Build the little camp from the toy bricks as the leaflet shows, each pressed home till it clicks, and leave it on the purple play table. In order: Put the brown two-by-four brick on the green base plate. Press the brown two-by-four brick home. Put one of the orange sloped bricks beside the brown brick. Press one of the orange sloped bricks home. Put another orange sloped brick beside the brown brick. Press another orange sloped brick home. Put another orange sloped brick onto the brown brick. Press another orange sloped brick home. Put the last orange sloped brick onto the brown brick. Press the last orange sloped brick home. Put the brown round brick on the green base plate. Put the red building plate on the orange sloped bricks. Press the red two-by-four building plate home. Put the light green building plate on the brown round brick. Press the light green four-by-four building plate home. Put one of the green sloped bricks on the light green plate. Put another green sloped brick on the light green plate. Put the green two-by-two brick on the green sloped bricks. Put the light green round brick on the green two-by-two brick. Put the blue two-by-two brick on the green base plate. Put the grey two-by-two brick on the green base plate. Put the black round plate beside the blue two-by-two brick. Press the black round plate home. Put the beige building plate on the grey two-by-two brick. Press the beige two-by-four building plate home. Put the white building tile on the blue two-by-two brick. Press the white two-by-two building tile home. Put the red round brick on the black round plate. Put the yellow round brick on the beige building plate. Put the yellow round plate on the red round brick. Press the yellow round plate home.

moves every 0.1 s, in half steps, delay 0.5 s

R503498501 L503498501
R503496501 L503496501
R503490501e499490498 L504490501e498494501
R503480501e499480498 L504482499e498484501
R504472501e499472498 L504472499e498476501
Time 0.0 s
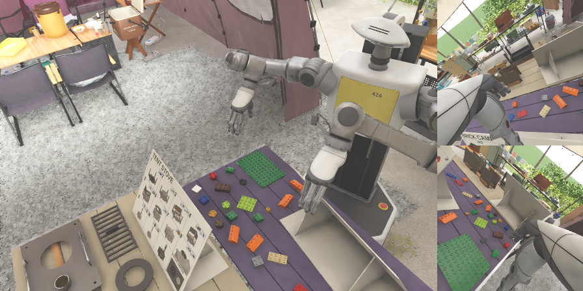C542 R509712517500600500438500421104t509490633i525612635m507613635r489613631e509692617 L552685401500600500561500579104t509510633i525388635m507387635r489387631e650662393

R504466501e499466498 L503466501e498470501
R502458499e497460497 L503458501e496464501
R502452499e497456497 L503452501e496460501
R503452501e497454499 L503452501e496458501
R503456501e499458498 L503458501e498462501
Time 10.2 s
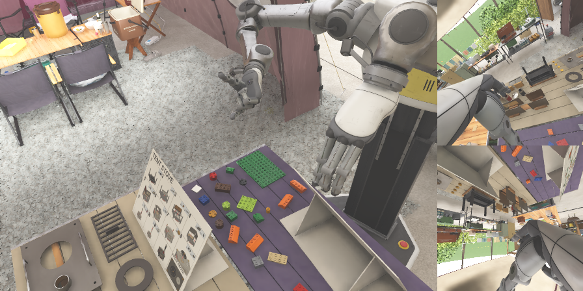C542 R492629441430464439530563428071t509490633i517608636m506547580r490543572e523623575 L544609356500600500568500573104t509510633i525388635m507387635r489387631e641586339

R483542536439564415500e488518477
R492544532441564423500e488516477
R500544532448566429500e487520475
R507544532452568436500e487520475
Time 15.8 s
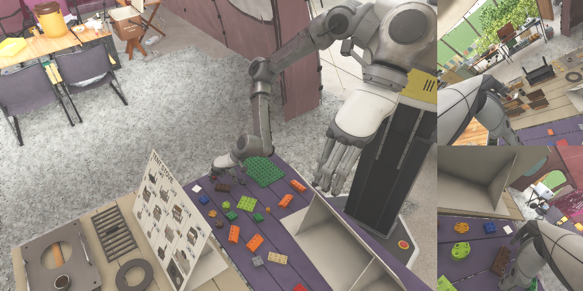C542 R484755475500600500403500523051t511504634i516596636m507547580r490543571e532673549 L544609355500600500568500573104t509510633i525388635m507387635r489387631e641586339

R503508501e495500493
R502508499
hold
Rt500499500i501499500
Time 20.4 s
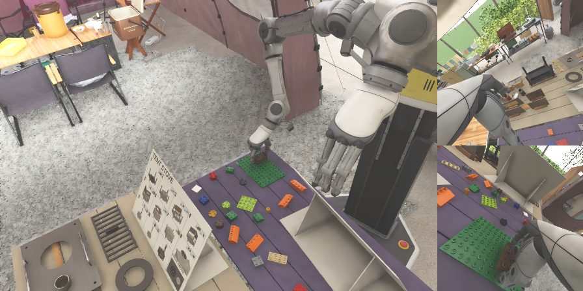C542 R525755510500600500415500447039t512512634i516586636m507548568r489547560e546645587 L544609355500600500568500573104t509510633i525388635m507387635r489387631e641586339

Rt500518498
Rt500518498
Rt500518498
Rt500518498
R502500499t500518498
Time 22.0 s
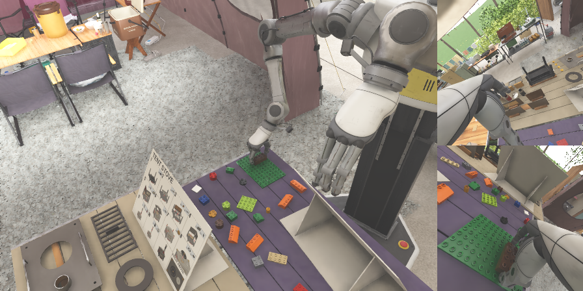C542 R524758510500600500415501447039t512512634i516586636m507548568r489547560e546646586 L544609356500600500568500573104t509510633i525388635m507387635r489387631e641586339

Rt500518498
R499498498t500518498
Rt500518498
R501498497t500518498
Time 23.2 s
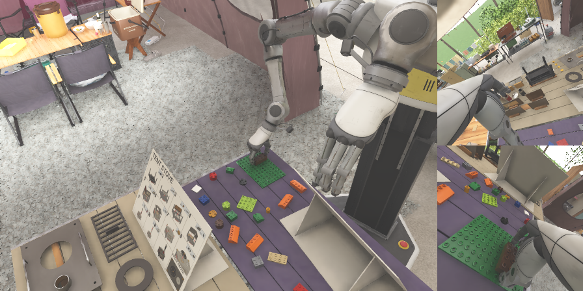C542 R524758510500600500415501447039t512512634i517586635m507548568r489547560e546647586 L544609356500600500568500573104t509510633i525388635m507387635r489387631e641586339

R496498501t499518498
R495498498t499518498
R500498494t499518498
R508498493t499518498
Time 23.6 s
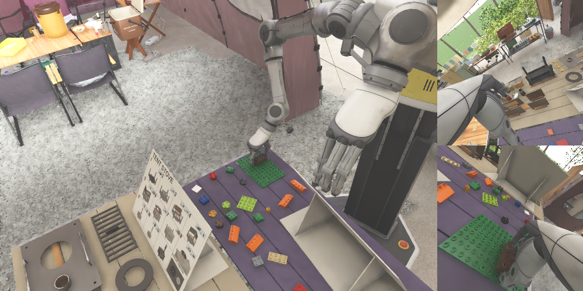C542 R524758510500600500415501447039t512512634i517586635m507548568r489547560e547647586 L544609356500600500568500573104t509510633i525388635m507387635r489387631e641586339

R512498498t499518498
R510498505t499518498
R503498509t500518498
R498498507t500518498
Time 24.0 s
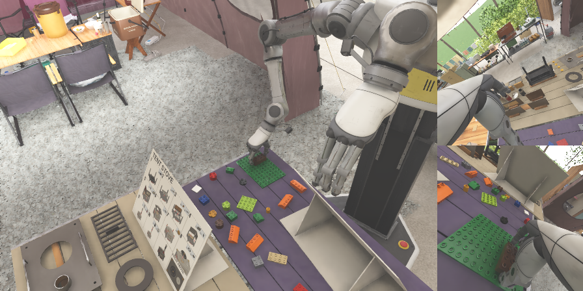C542 R523758510500600500415501447039t512512634i517586635m507548568r489547560e546647586 L544609356500600500568500573104t509510633i525388635m507387635r489387631e641586339

R498500501t500518498
R499500496t500518498
Rt500518498
Rt500518498
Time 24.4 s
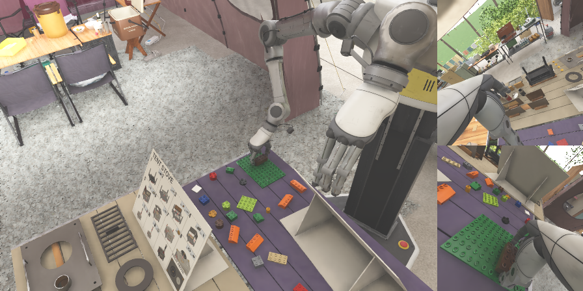C542 R525758510500600500415501447039t512512634i517586635m507548568r489547560e547648586 L545609356500600500568500573104t509510633i525388635m507387635r489387631e641586339

Rt500518498
Rt500519498
Rt500509499i501491499
Rt500499500i500499500
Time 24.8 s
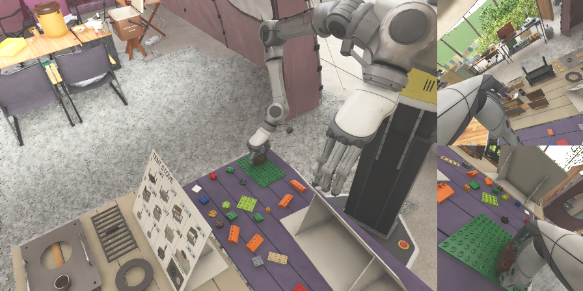C542 R524758510500600500415501447039t512512634i517586635m507548568r489547560e547648586 L544609356500600500568500573104t509510633i525388635m507387635r489387631e641586339

R503498501500498500500i500501500
hold
R502484499t500501500i500501500
R502462499t500499500i500501500
R494456494t500497500i500503500e477466500
R479472482e473482488
R467490471t500499500i500503500m500499503r500499503e474502479
R462500469i500503500m500499507r500498506e477512476
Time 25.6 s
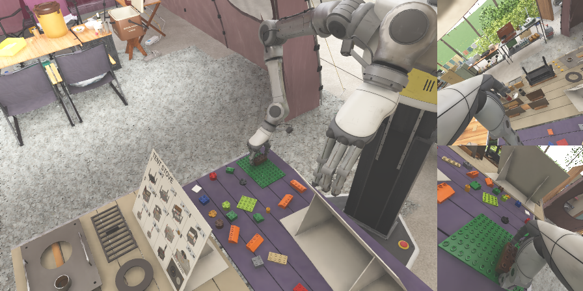C542 R524758510500600501416501446042t512510634i517588635m507548568r489547560e547647586 L544609356500600500568500573104t509510633i525388635m507387635r489387631e641586339

R471506476t500501500m500499509r501497507e483514481
R487512488m500500507r501498507e494516487
R499516498t500501500m500500505e504518494
R503516501m500500503e507516495
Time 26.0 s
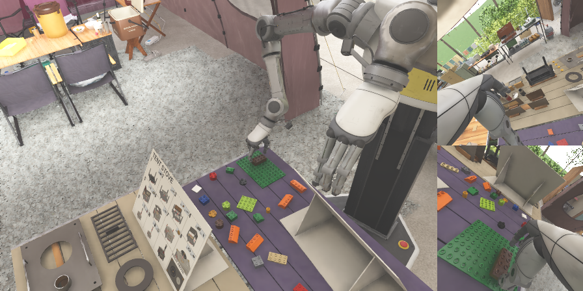C542 R523752509500600500416501446045t512508634i517590635m507548568r489547560e543642586 L545609356500600500568500573104t509510633i525388635m507387635r489387631e641586339

R504522501t500502500e509522495
R504526501e511526496
R505530502t500503501e516530497
R505536502495502504500t500504501e523534498
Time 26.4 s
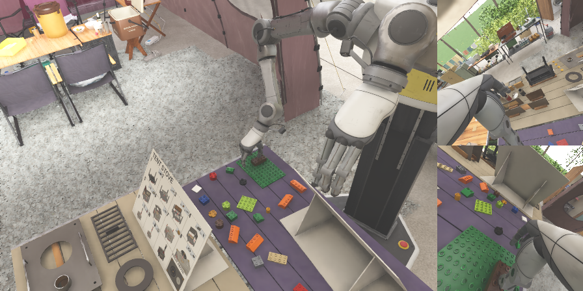C542 R516753503501600501416501446046t512508634i517593635m507547577r489543568e540645583 L544609355500600500568500573104t509510633i525388635m507387635r489387631e641586339

R506538504
Rt501506502
R506538504t501506502
hold
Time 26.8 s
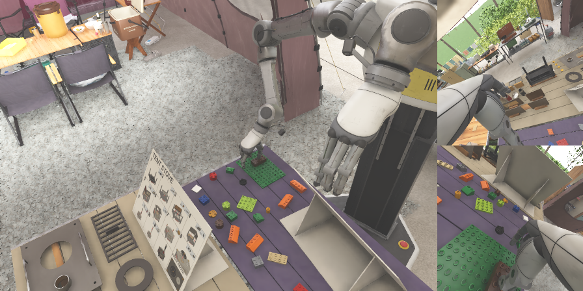C542 R515755503502600502416502446047t511506633i517593635m507547580r490543570e539646581 L545609355500600500568500573104t509510633i525388635m507387635r489387631e640586339

hold
R506526504t501506502
R506514504
R503502501
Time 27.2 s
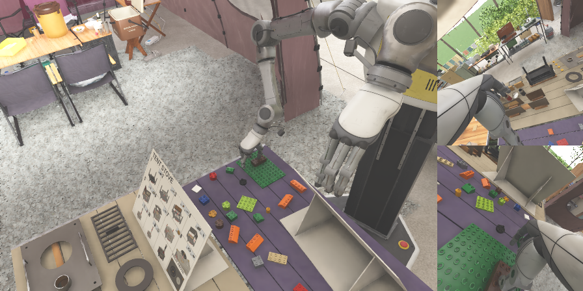C542 R516755503504600505416505446046t512507633i517593635m507547580r490543570e537645580 L546609355500600500568500573104t509510633i525388635m507387635r489387631e640586339

R502490499
R502472495492500507500
R503454484t500499499r500500501
R500452451494498500500t500497499
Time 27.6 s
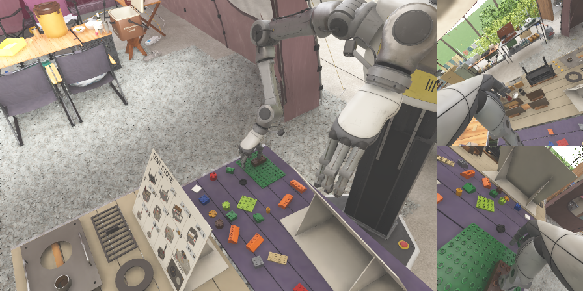C542 R516755503504600505416506446045t512509634i517593635m507547580r490543570e537645580 L545609355500600500568500573104t509510633i525388635m507387635r489387631e640586339

R494460417490496497500t499493499i500504500e467508467
R492472397490494495500e462524452
R492482391489494493500e464534445
R493488388489494493500t500498500e468542439
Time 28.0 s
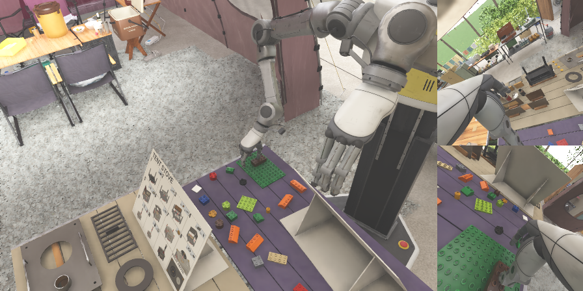C542 R516752503502600501416502446041t512513635i517593635m507547580r490543570e539644582 L544609356500600500568500573104t509510633i525388635m507387635r489387631e640586339

R495490387489494493500e469544435
R497496389489492493500e472546431
R499500388488492491500e475546428
R499506388488492489500e478544425
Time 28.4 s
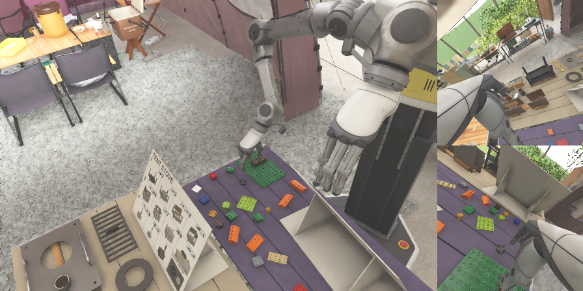C542 R514744488503600496417500444048t511507634i517596635m507547580r490543571e533645577 L545609355500600500568500573104t509510633i525388635m507387635r489387631e641586339

R497508389486490490500e481540422
R497508389483486489500e481534422
R495506389483486487500e481528420
R494506392485486486500e479522416
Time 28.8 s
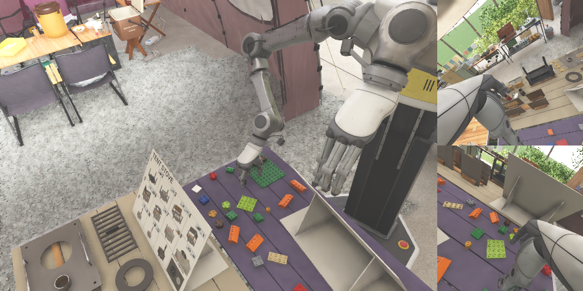C542 R513743464509599488420500440050t511505634i517597635m507547580r490543571e527653564 L544609356500600500568500573104t509510633i525388635m506387635r489387631e641586339

R494504396485486486500e480516414
R493502413485490488500e483510426
R495500438490492491500e488506443
R498498469494496496500e495504468
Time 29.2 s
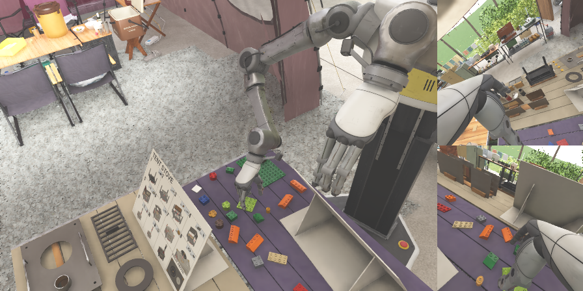C542 R512745440518596480425501434050t511505634i517597635m507547580r490543571e522662548 L544609355500600500568500573104t509510633i525388635m507387635r489387631e641586339

hold
hold
R503500501
R502502499i499499500
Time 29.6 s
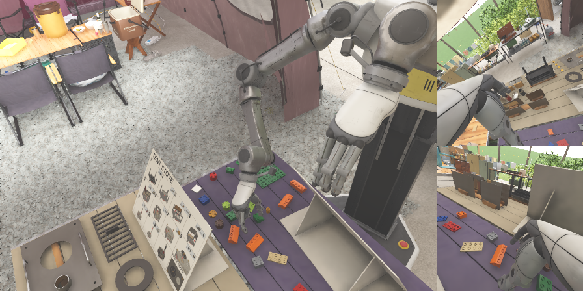C542 R510746418530591472432500427050t511505634i517597635m507547580r490543571e518665531 L544609355500600500568500573104t509510633i525388635m507387635r489387631e641586339

R503516490t500502500i500496500
R504532482t500507500i500491500m500500498r500500498
R505540479t500501500i500499500m500500501r499500500
R503542484i500503500m500500501r500500501
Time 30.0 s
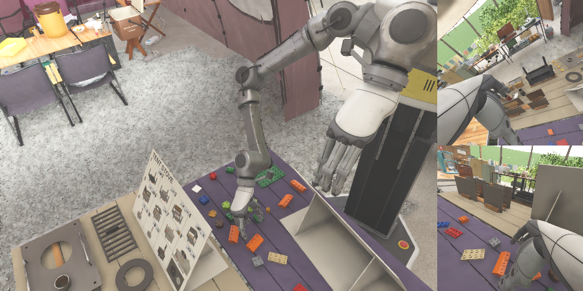C542 R510746414532590470433500426050t511505634i517597635m507547580r490543571e517665528 L545609356500600500568500573104t509510633i525388635m507387635r489387631e641586339

R502538493r500500501
R502530499t500501500i500497500
R503522501t501504500i500493500
R503514501t501508500i500495500
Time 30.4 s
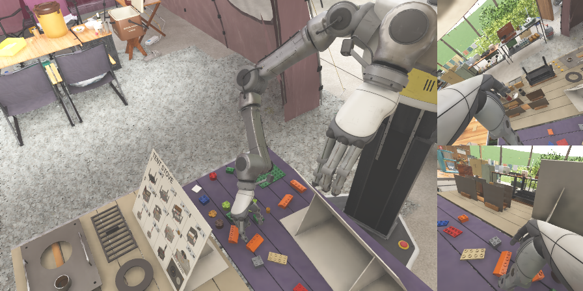C542 R510750412532590470433500426046t512508634i516592635m507547579r490543571e519668525 L544609355500600500568500573104t509510633i525388635m507387635r489387631e641586339

R504506501t502509500i500495500
R503502501t500498500i500499500
Rt499503500i500492500m500500499r500500499
Rt500510499i501486499m500500497r500500497
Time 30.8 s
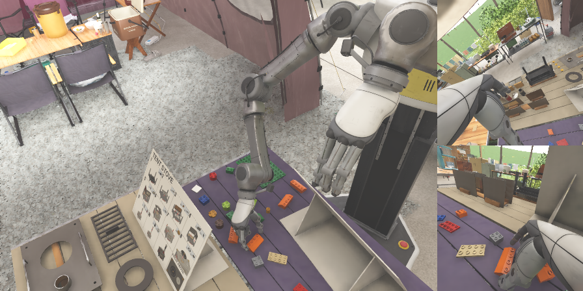C542 R510757409533590470433500426048t511507634i516595635m507547580r489543571e523673521 L544609355500600500568500573104t509510633i525388635m507387635r489387631e641586339

Rt500517498i501483498m500500496r500500497
Rt500517498r500500497
Rt501518498i502483498m500500497r500500497
Rt501518498m500500497r500500497
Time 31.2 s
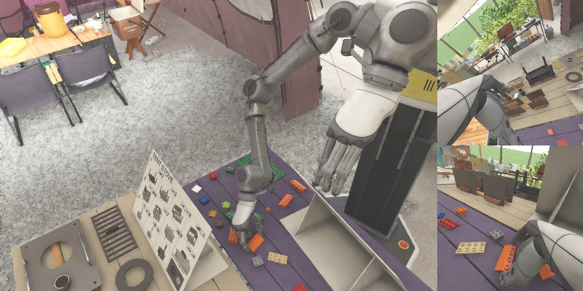C542 R510760410532590470433500426040t512512634i516589635m507547580r489543571e524675521 L545609355500600500568500573104t509510633i525388635m507387635r489387631e641586339

Rt500518498m500500497r500500497
Rt501517498i501482497m500500497r500501497
R503494501t501517498m500500497r500501497
R505478507500502500500t501517498m500500497r500501497
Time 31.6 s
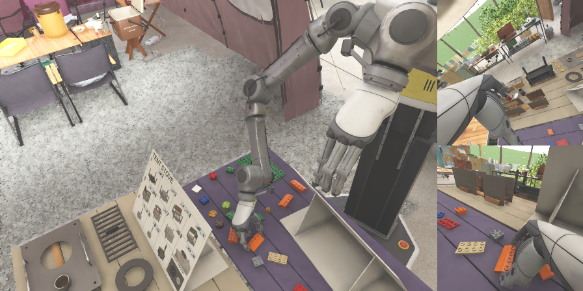C542 R510760410532590470433500426038t512512634i516586635m507547576r489543568e524675521 L545609355500600500568500573104t509510633i525388635m507387635r489387631e641586339

R507462519500504500500t501518498i501483498m500500497r500501498
R518454547500508500500t501518498m500501498
R530456574500514500500t501518498m500501498r500502499
R536462591500518500500t501518498m500501499e525494597
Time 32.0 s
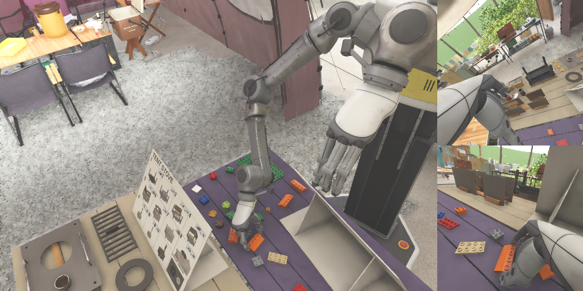C542 R510760410532590470433500426038t512512634i517586636m507547573r489544564e524675521 L545609355500600500568500573104t509510633i525388635m507387635r489387631e641586339

R538466597500518500500t501518498e534492598
R539468599499520498500t501518498e545492599
R539472599499520498500t501518498e553492596
R536476602500518500500t501518498e554484594
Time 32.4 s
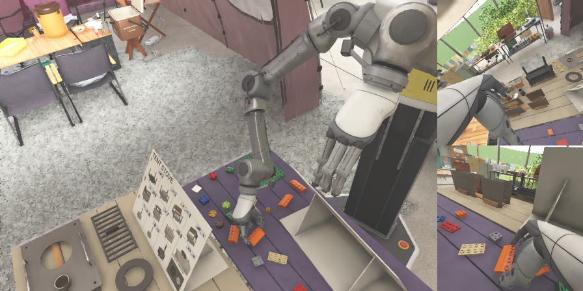C542 R511755412532590470431500427038t512512634i517586635m507547569r489545561e524673528 L544609355500600500568500573104t509510633i525388635m507387635r489387631e641586339

R532480603500516500500t501518498e553476592
R522490607t501518498
R512500608t501518498
R508506609t501518498
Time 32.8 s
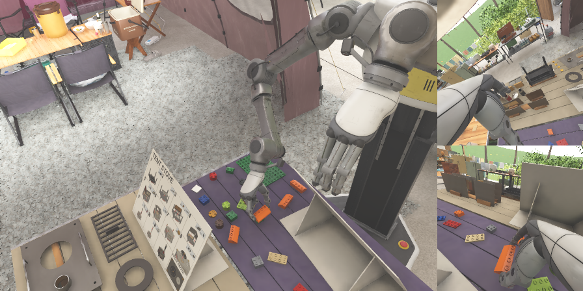C542 R519746434527590466421500439039t512512634i517586636m507548568r489547560e532671550 L545609356500600500568500573104t509510633i525388635m507387635r489387631e641586339

R508510607t501518498
R508512609t502518498
R508512609t502518498
R508514609t502518498
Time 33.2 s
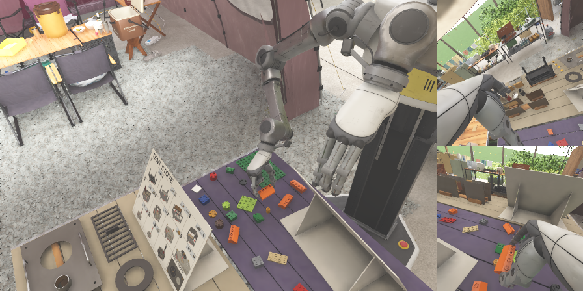C542 R525742455523590463415500447039t512512634i517586636m507548568r489547560e543666569 L545609356500600500568500573104t509510633i525388635m506387635r489387631e641586339

R509520605500502500500t502518498
R507532587t502518498
R505540564t502517498
R506542534t502517498
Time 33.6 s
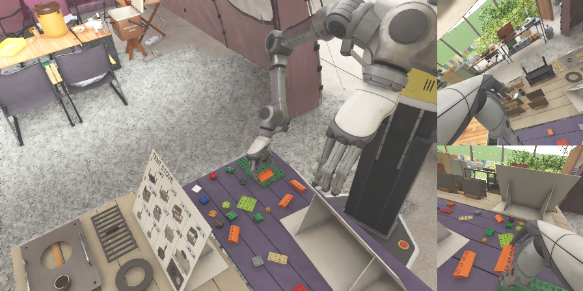C542 R526744478523590463415500447039t512512634i517586636m507548568r489547560e555658585 L544609356500600500568500573104t509510633i525388635m507387635r489387631e641586339

R504534511t502517498
R502520499t502518498
Rt502518498
Rt502517498
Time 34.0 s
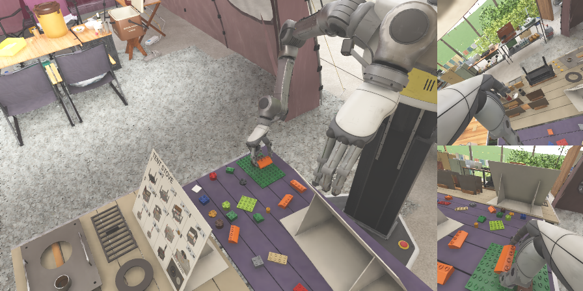C542 R527749499523590463415500448039t512512634i517586636m507548568r489547560e571654594 L545609356500600500568500573104t509510633i525388635m507387635r489387631e641586339

Rt502517498
Rt502517498
R501500502503500503500t502517498
R499504504504500505500t502518498
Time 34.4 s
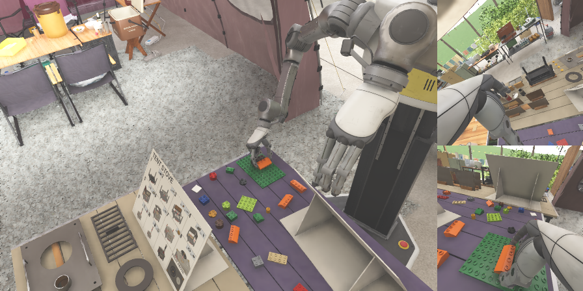C542 R528756503523590462415500448039t512512634i517586636m507548568r489547560e576659592 L544609355500600500568500573104t509510633i525388635m507387635r489387631e641586339

R499506504t502518498
R503508501t502517498
R503504503t502517498
R504500505t502517498
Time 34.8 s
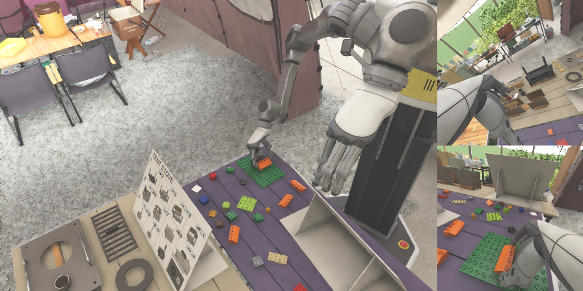C542 R528756503523590463415500448039t512512634i517586636m507548568r489547560e576659592 L544609356500600500568500573104t509510633i525388635m507387635r489387631e641586339

R500500506
R497500503
R495500498
R498498494
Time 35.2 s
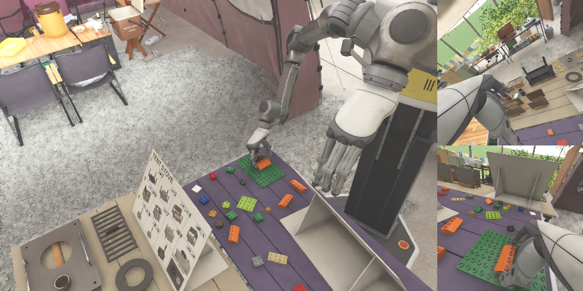C542 R527758504521591464415499448039t512512634i517586636m507548568r489547560e577660592 L544609356500600500568500573104t509510633i525388635m506387635r489387631e641586339

R504498494
R509498495
R506500500
R503500503
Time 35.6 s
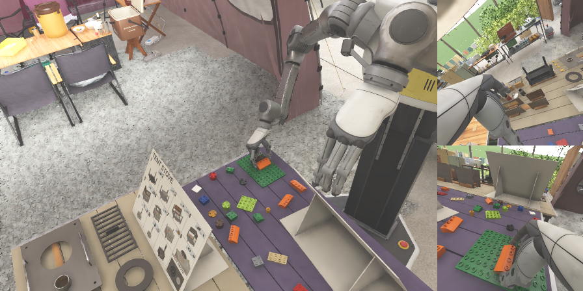C542 R527758505521591464415499448039t512512634i517586636m507548568r489547560e578660592 L545609356500600500568500573104t509510633i525388635m506387635r489387631e641586339

hold
hold
R501500502
hold
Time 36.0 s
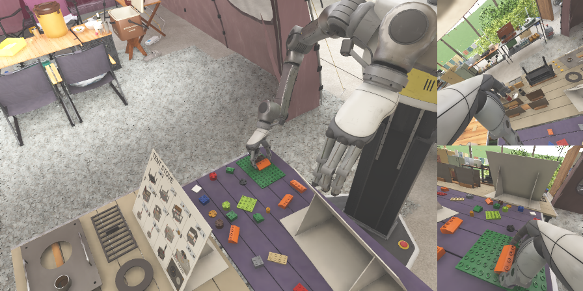C542 R527758504521591464415499448039t512512634i517586636m507548568r489547560e577660592 L544609356500600500568500573104t509510633i525388635m507387635r489387631e641586339

Rt502513499i500487498
R503498501t501505500i500496500
Rt500499500i500501500
R503498501500498500500
R502494499t500499500
R502474499t500499500i500501500
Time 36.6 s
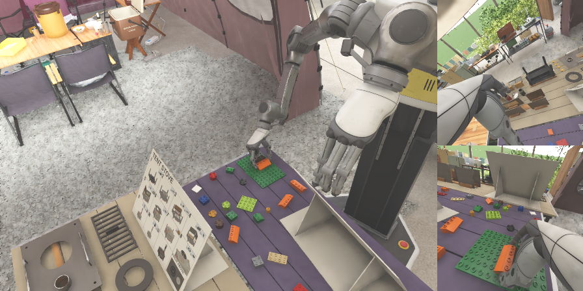C542 R527758504521591464415499448039t512512634i517586636m507548568r489547560e578660592 L545609355500600500568500573104t509510633i525388635m507387635r489387631e641586339

R499454498503500501500t499497500i500503500
R497462492508500506500
R493482486517500511500t500499500i500504500m500499505r500498504e444476498
R488494479524500515500m500499506r500497507e427482485
R483496476527500516500t500501500i499501500m500500506r500497507e422486476
R483498476527500518500i499500500m500500507r500499506e426496469
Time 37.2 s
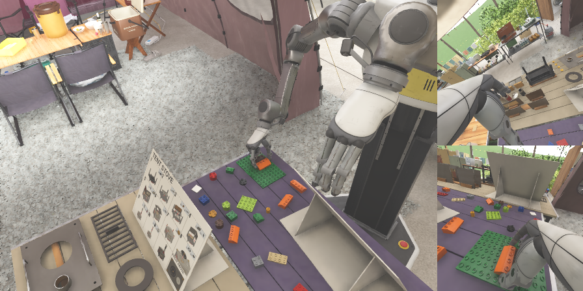C542 R527757504522591464415500447042t512510634i517588636m507548568r489547560e576659593 L544609356500600500568500573104t509510633i525388635m507387635r489387631e640586339

R486500477527500518500m500500506r500500504e435506465
R489500481527500516500e448512465
R492502482524498513500e464518468
R494506489513498508500m500500501r500500501
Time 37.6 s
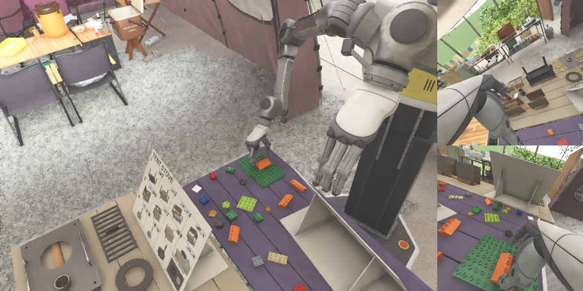C542 R525751502515596475415500447046t512508634i517593636m507547572r489545564e566653593 L545609356500600500568500573104t509510633i525388635m507387635r489387631e641586339

R499512496
R503516501
R502516499
R503518501
